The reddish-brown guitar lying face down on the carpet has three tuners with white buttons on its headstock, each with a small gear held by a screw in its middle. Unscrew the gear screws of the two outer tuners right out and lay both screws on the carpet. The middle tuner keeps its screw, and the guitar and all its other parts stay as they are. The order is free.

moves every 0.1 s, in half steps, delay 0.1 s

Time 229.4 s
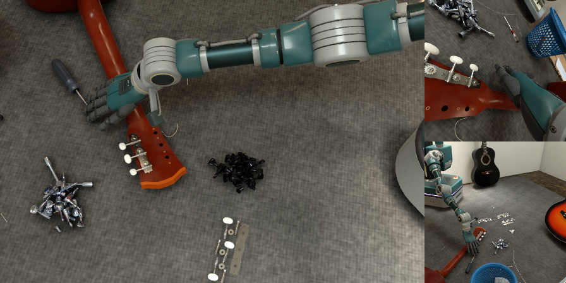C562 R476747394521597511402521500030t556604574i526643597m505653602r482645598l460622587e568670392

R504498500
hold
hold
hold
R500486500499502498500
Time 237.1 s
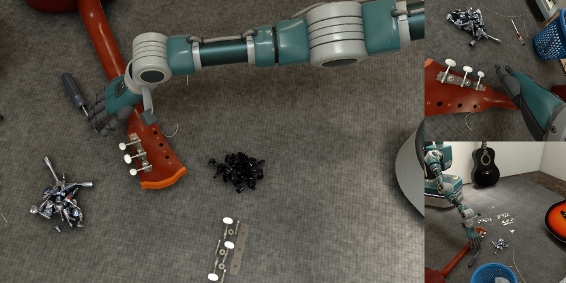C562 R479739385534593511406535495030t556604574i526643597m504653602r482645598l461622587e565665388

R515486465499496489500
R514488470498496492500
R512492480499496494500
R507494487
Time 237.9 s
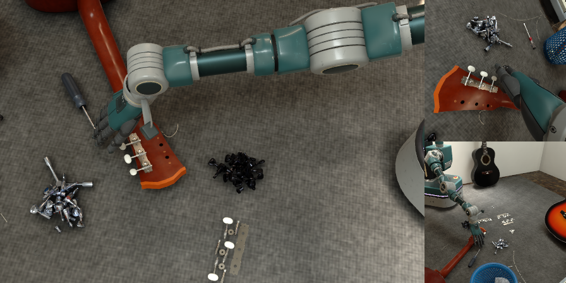C562 R482737378540591512409542492030t556604574i526643597m504653602r482645598l461622587e564664384

hold
hold
hold
R496492509500502500500
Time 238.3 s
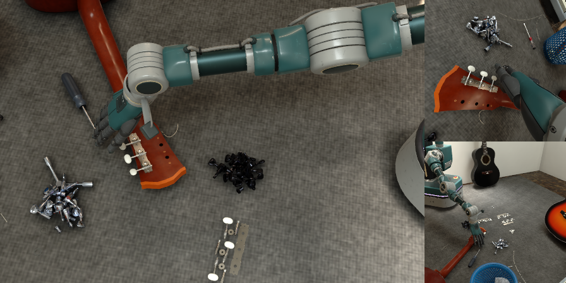C562 R482737379540591512409541492030t556604574i526643597m504653602r482645598l461622587e564665384

R491488521499504503500
R482488539500506509500
R479498554501506515500
R476506562504506520500
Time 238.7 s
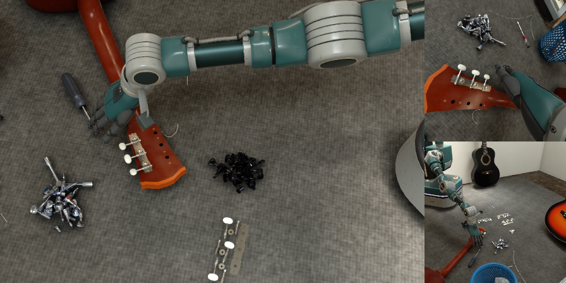C562 R478736386536593511407536495030t556604574i526643597m504653602r482645598l461622587e563662387

R476516567506506524500
R478520557506504524500
R482522548506502524500
R490522532505502518500
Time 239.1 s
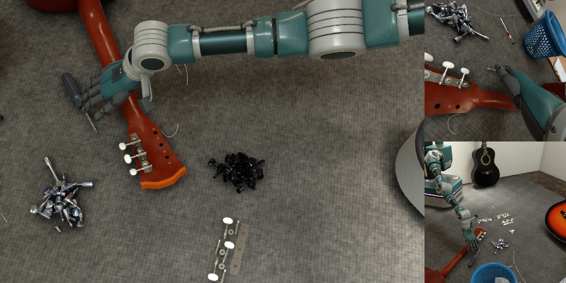C562 R473740398520597514402521499030t556604574i526643597m504653602r482645598l461622587e566666393

R496520518502502512500
R498510505502500508500
hold
hold
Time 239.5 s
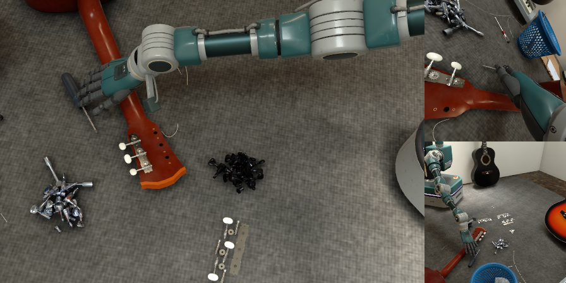C562 R471743400515598515401515500030t556604574i526643597m504653602r482645598l461622586e567668394

hold
R502500499
R502502499l499501498
R502502499499500503500
R503502501
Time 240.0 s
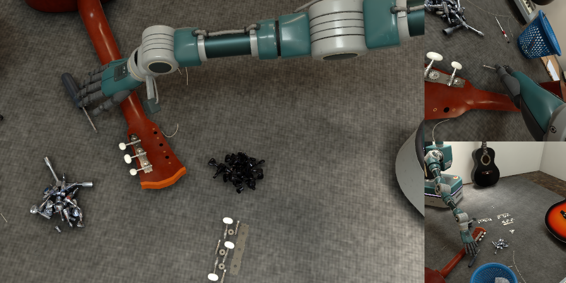C562 R471744400515598515401515500030t556604574i526643597m504653602r482645598l460622587e567668394

R503504501l500502497
R503504501501500502500
R504504498502500504500
R504506500
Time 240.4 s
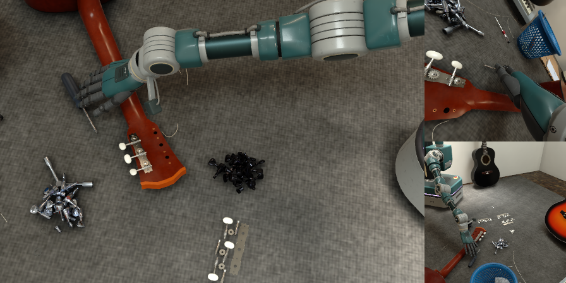C562 R471745400513598515401513500030t556604574i526643597m504653602r482645598l461621587e568670394

R503506501499500503500
R503506501
R504506498m500499501
R502498499500500500500
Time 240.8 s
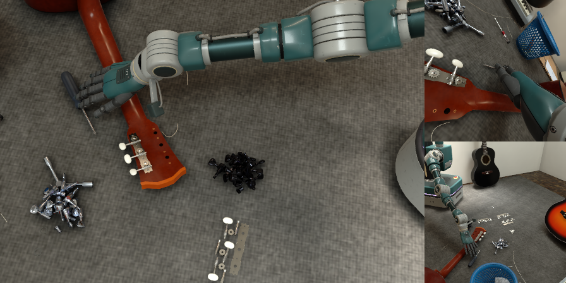C562 R471747400510598515401510500031t556604574i526643597m504655600r482645598l461621587e569670394

R503494501
Rm501497503
hold
hold
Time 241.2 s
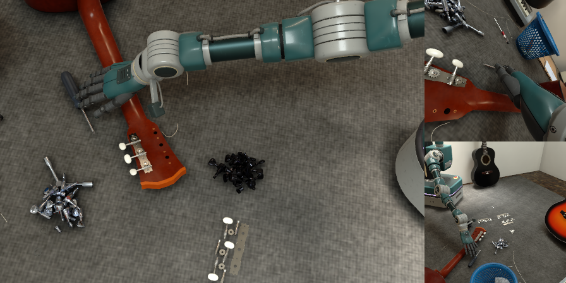C562 R471746401510598515401510500030t556604574i526643597m504654601r482645598l461621587e569671395

Rm501498503
Rm501497503
R504500500501500497500m501498503
R504502500503500496500
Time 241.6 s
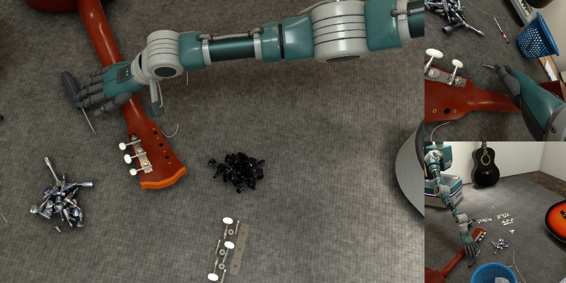C562 R471746401510598515401510500030t556604574i526643597m504653602r482645598l461621587e569671394

Rm500498503
R504502498
R505504497
R506502494
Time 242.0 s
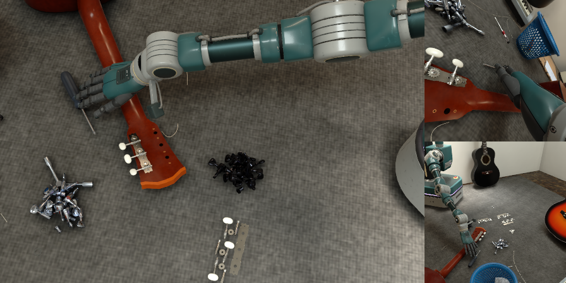C562 R471747400510598516401510500031t556604574i526643597m504655600r482645598l461622587e568670394

R509498491499500494500
R511494487497500490500m502496505
R514490479497498486500m503495505
R516488474496498484500m504495505
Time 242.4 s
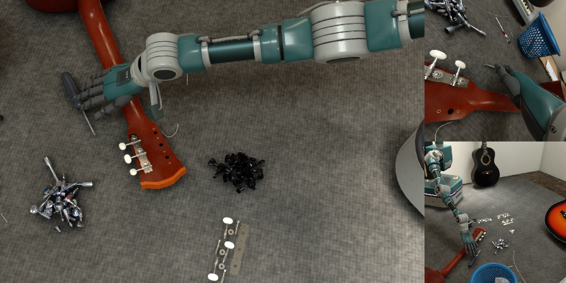C562 R472746399513598515401513500031t556604574i526643597m502655600r482645598l461622587e568670393

R518486466495498482500
R519486463494498480500m504495505
R520486460496498480500
R521486462497496481500m504495506
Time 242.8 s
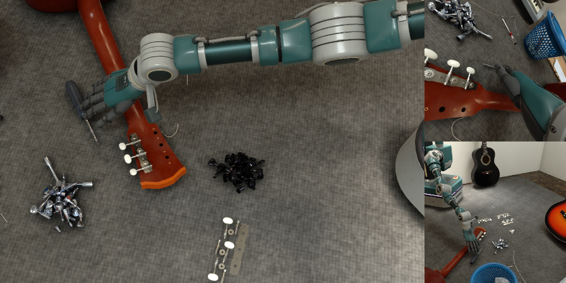C562 R475743392523596512403524498030t556604574i526643597m503654601r482645598l461622587e566667390

R521490466498496483500m504495506
R516494475498496488500m504494506
R514496484m504494506
R510500493499498494500
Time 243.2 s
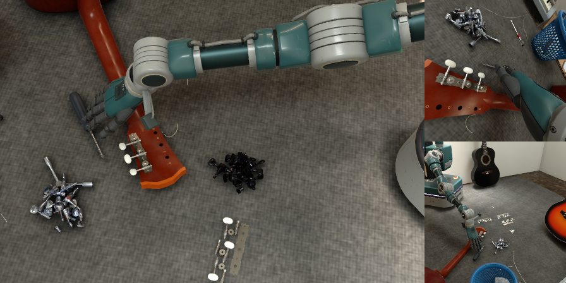C562 R477741386530595512405531496030t556604574i526643597m504653602r482645598l461622587e566667388

Rm503494506
R508502498
Rm503494507
hold
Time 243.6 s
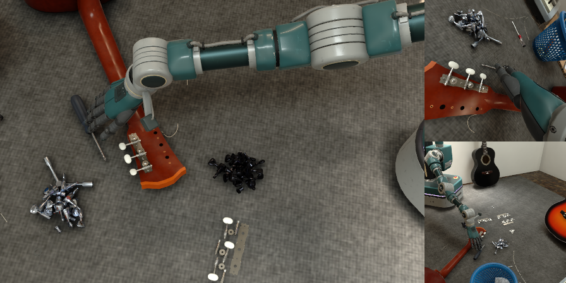C562 R477740386530595512405531496029t556604574i526643597m505652603r482645598l461622587e565667388

Rm502495506
R510502497m502497504l500501498
R512502493500498491500
R513498486499496489500
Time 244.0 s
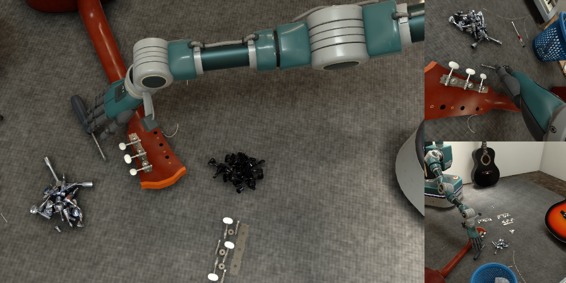C562 R478740385530595512405531496030t556604574i526643597m505653603r482645598l461622587e565667388

R517496477498496488500m503496504l499502497
R520494469500494487500
R523492463501492484500
R525490457500488482500
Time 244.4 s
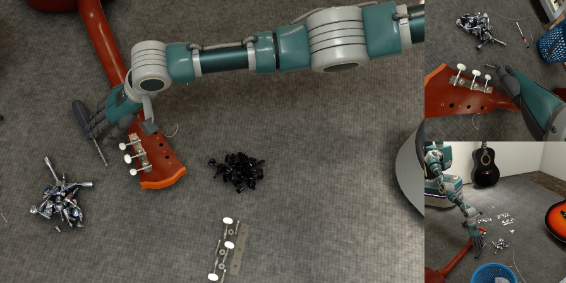C562 R480739381535593513407536493030t556604574i526643597m504654602r482645598l460621588e565666385

R527490456501484481500m503495505
R528490458501482481500
R528490458502478483500
R530492462505476484500m504496504
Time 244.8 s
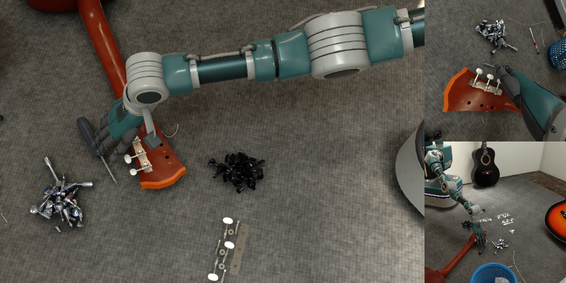C562 R484736373542589517412545484030t556604574i526643597m504653602r482645598l460621588e563664380

R528494463505472484500
R525494466505470484500
R524494469504472486500
R524496474505476488500
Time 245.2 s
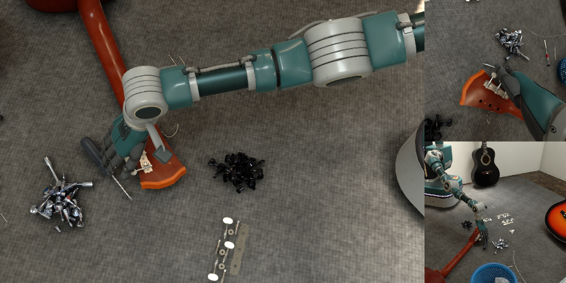C562 R487734366545585529420552470029t556604574i526643597m505652603r482645598l460621588e563663375

R519496481503480489500m502497503
R509490486502486495500m498502498
R505494493501494497500m497504496
Rm497504496
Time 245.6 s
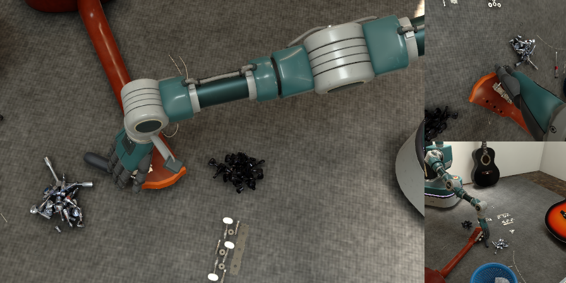C562 R490734362545582536427557462028t556604574i526643597m507650605r482645598l460621587e563662373

hold
R503496501
hold
hold
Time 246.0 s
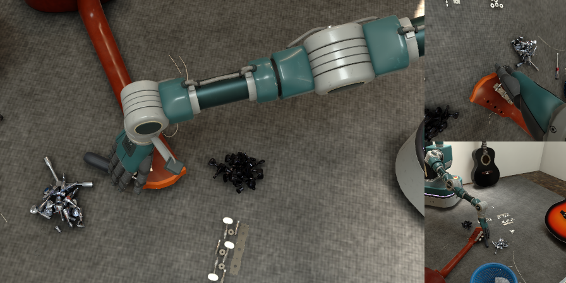C562 R490734362545581536428557462030t556604574i526643597m505653602r482645598l460621587e563662373

R499486498500502500500
R495476498500506500500
R482478505498510505500
R471492513496514514500
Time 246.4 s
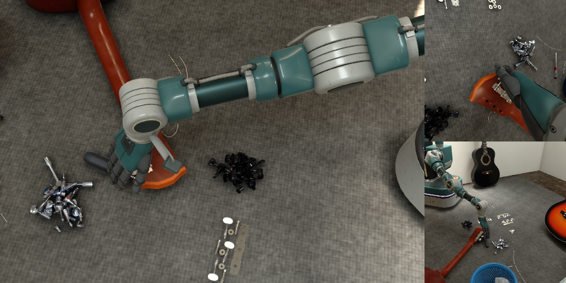C562 R489731362546582535426557464030t556604574i526643597m505653602r482645598l460622587e561659372

R460510523492516524500
R456524532494516531500
R460538532494512531500
R469542523495506530500
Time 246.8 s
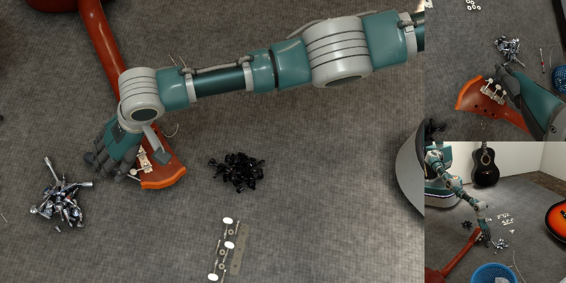C562 R480735367535590527414542470030t556604574i526643597m505653602r482645598l460622587e562661376

R484540513498502522500
R497532506498500513500
R504520503498500505500
R506514506499502503500
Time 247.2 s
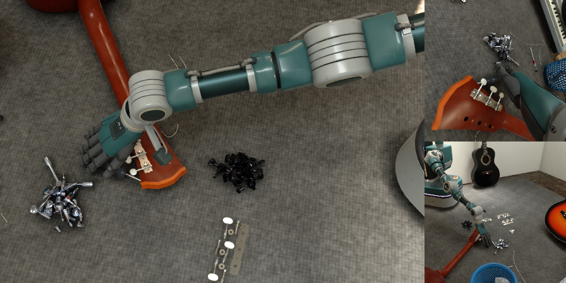C562 R477743369524594524409530471030t556604574i526643597m505653602r482645597l460622587e564666378

R507506510499504498500
R511500512497506495500
R511494512494510494500
R508492511492514493500
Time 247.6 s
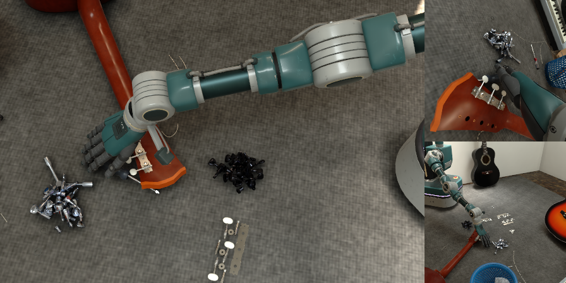C562 R478744371525594521409531474030t556604574i526643597m505653602r482645597l460622587e565667380

R510492506492518493500l500502497
R510490502492522493500
R512492501492524493500
R510488497494524492500
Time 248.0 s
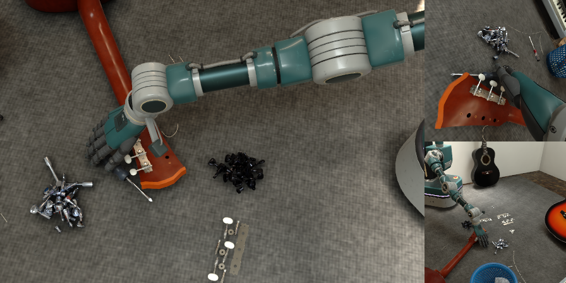C562 R480743372533594512407534485030t556604574i526643597m505653602r482645597l461622587e564666381

R511490494495522491500
R510490493498520492500
hold
R504496500500504500500
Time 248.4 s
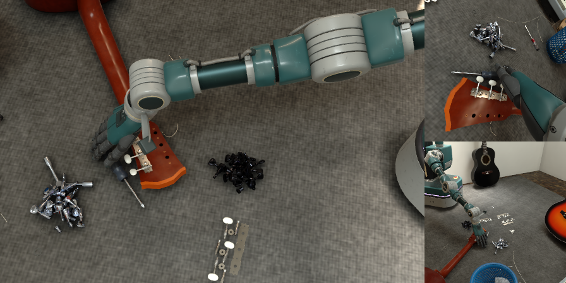C562 R481741370539592503408539498030t556604574i526643597m505653602r482645597l461622587e564664380

R503498501
hold
hold
R502490499
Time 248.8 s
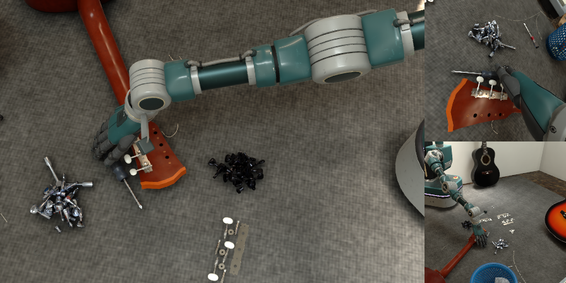C562 R482741371539592503408539498030t556604574i526643597m505653602r482645597l461622587e564665380

R502482499
R500472496501498502500
R499464489501494502500
R499456480501488506500
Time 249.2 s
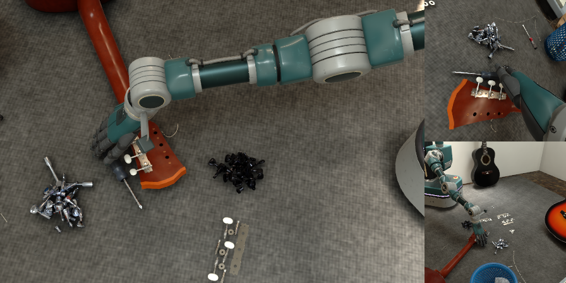C562 R481737370538592504408538497030t556604574i526643597m505653602r482645597l461622587e565667382

R502450470503482510500
R507454458503474514500
R510458450504468516500
R510466445505466518500
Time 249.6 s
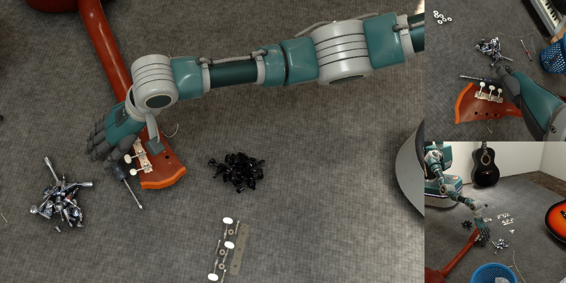C562 R482728363529595511406531484030t556604574i526643597m505653602r482645597l461622587e570674385

R506470443506466520500
R505480441506466520500
R503486442505466518500
R502494449504470516500
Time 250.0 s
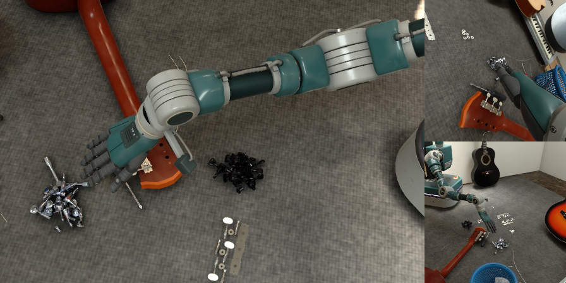C562 R482723351512597520409519462030t556604574i526643597m505653602r482645597l461622587e573678384

R502496456503474514500
R501498468501482511500
R500496479501488506500
R502498490
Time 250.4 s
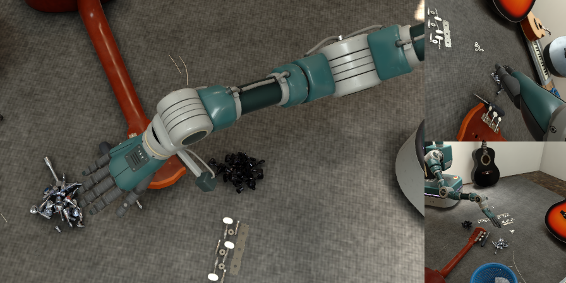C562 R482723343499597523416512448030t556604574i526643597m505653602r482645597l461622586e574680383

hold
hold
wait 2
Rl499501499
R498498501
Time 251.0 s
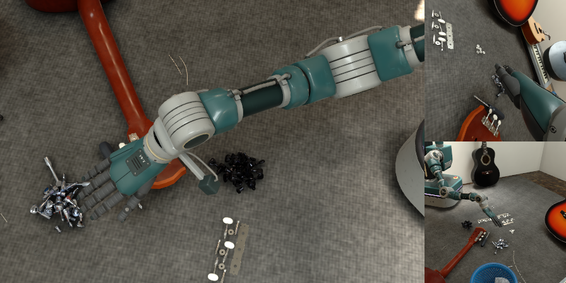C562 R482723342499597524416512447030t556604574i526643597m505653602r482645597l460622586e574680383

Rl500501498
Rl500502497
hold
Rl499502498
Rl500501499
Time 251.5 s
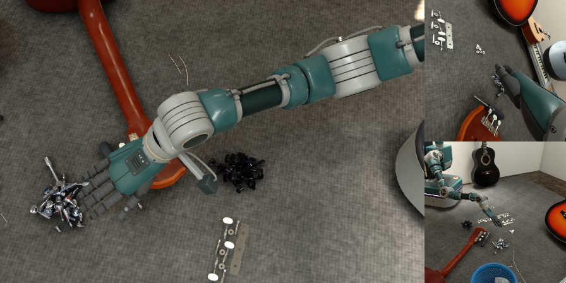C562 R482723343499597524416512447030t556604574i526643597m505653602r482645597l460623586e574680383

Rt511493504i499495505m500498502
Rt523468520i498489512m500487511r501494506l501498502
Rt514437539i496474522m499474519r502485514l504493508
Rt480414546i496472521m499465518r504477517l507488512
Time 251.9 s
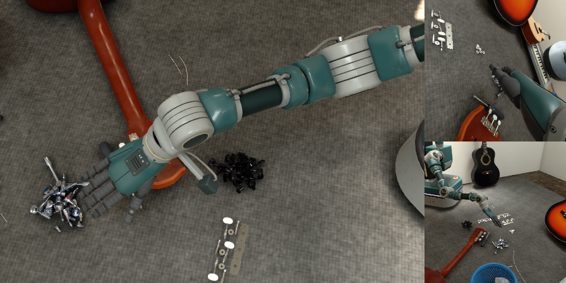C562 R482723343499597524416512447045t576577592i524633608m504641613r483639604l461621588e574680383

Rt442412531i497479513m499471512r504469518l509486513
Rt449442513i498485507m500481506l507491508
Rt465468499m500488502r501485506l504495504
Rl502496503
